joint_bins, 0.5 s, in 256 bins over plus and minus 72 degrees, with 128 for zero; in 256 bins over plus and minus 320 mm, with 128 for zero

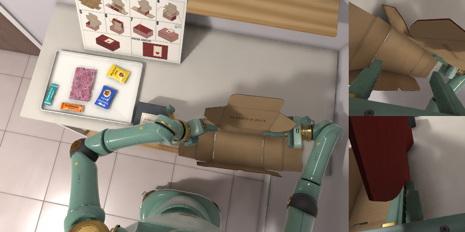R joints 40 22 3 54 140 -142 -37, 503 -252 858, -10 93 -35, 99 8 -9, 2. L joints 57 28 -56 119 88 -89 127, 439 -8 963, 19 -61 -77, 39 -67 63, 72. Torso joints 311. Base. Camera 273 60 1923, 21 5 -98, 18 -98 -1

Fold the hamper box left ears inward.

128 128 128 128 128 128 128 0 110 132 140 107 139 150 151 209 128 128 128 128
